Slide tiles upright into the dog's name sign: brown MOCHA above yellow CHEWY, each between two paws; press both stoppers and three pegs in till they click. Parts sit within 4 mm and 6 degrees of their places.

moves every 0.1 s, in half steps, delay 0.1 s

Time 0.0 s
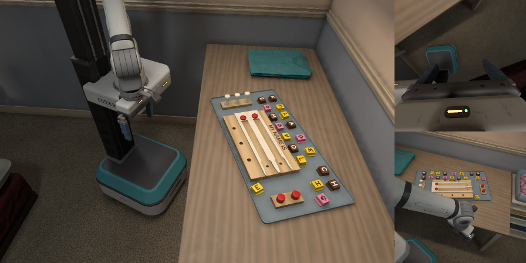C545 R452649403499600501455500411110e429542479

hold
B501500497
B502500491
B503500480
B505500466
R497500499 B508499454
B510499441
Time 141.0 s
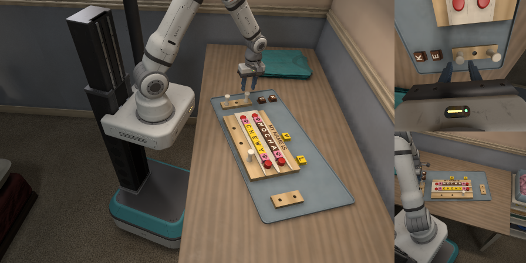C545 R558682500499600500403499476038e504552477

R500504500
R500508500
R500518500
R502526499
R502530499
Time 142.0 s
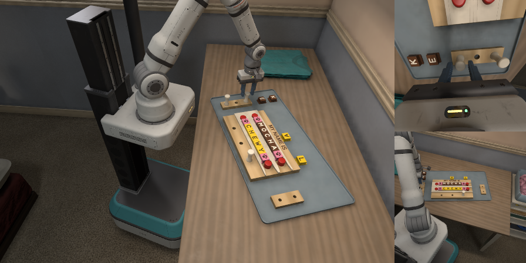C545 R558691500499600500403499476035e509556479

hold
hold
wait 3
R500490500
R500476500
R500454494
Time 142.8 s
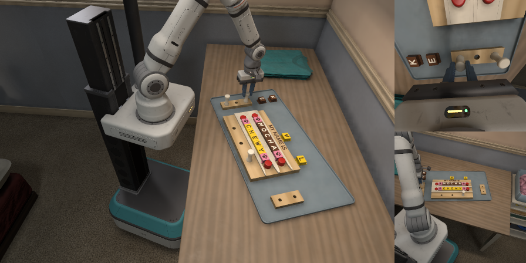C545 R558690500499600500403499476024e509556479

R497438484
R491440458
R486458430
R481480404
R480494385
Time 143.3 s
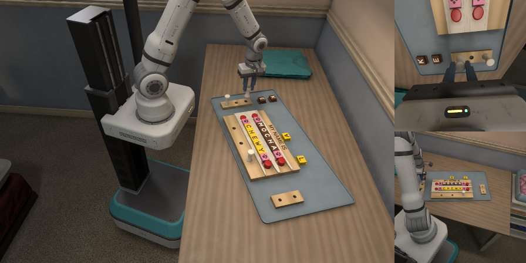C545 R557678493499600500403499476024e500549472

R475500374
R474500372
R474500372
R476500371
R476502371
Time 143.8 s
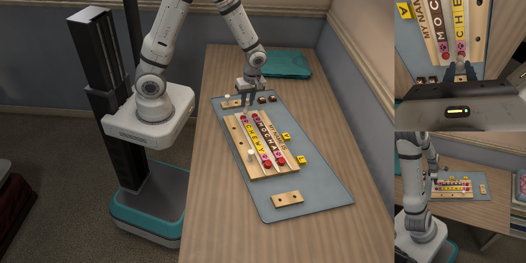C545 R551677462499600501403499476024e494545458

R476508376
R477520390
R483530409
R490530441
R493522468
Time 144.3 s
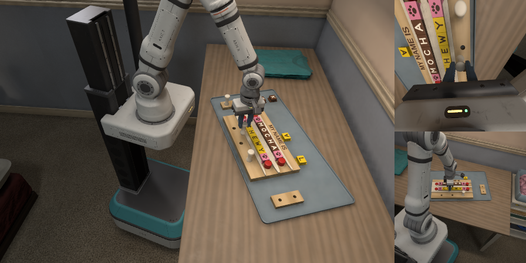C545 R545681434499600501403499476024e494546446

R497510488
R498504496
hold
hold
hold
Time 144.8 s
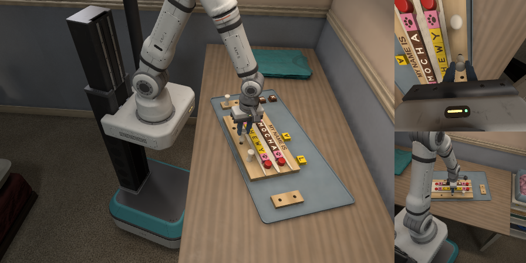C545 R544684430499600500403499476024e496547444

hold
R501502502
R501506502
R500510500
R500514500
R498514501
R498516501
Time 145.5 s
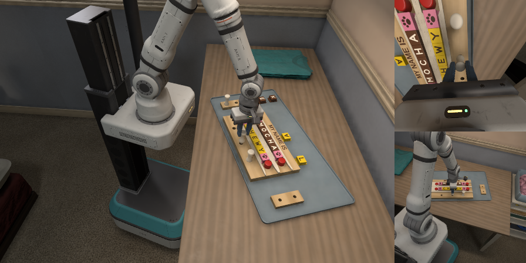C545 R544686430499600500403499476024e498548443

R500516500
R500516500
R500518500
R500518500
R500520500
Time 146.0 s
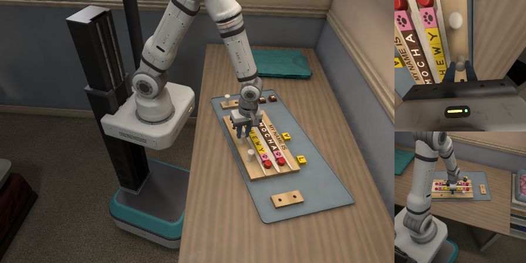C545 R544689430499600500403499476024e501549443

R500518500
hold
R500512500
R500508500500500500514
R500506500
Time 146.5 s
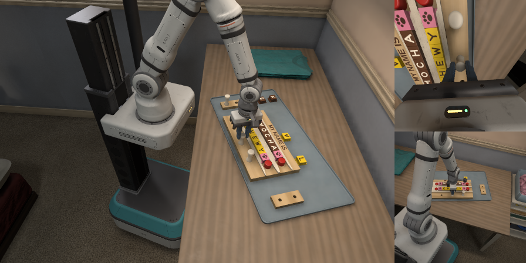C545 R544690430499600500403499476024e502550442

R500504500
R500496500
hold
hold
hold
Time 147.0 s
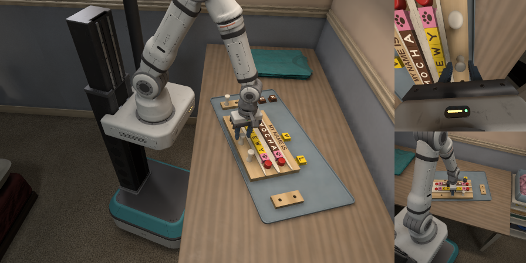C545 R544690430499600500403499476038e502550442

hold
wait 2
R498492501
R497480503
R497466519
R495460539
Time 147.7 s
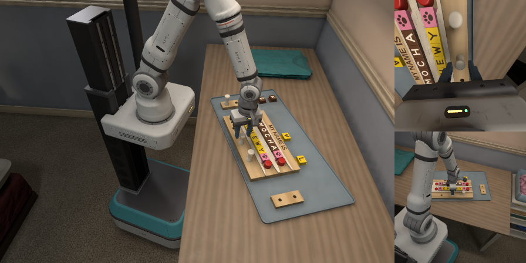C545 R544687431499600500403499476038e500549443

R489468572
R485484598
R481496619
R479500626
R478500629503500501500
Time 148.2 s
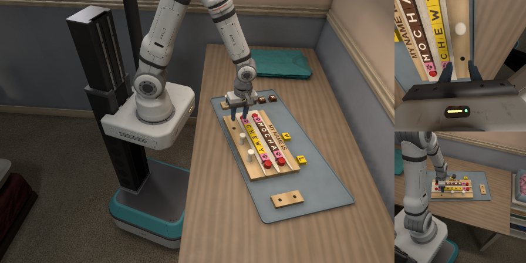C545 R541682452499600499403499476038e493545453

R479500630
R479502630
R479502626
R481502610
R486500591
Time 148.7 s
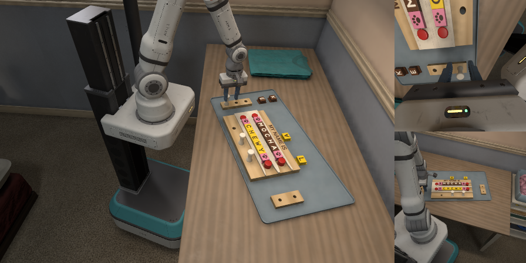C545 R536682484499600499403499476038e490544467

R491500560
R494500533
R498500512
hold
hold
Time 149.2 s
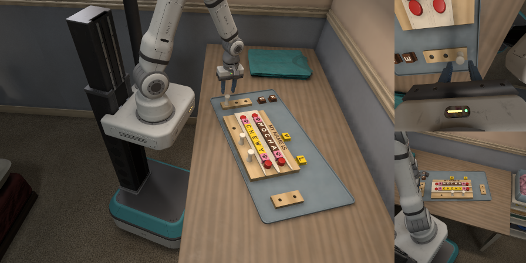C545 R534682494499600500403499476038e490545473

hold
R500504500
R500510500
R500518500498500501500
R500526500
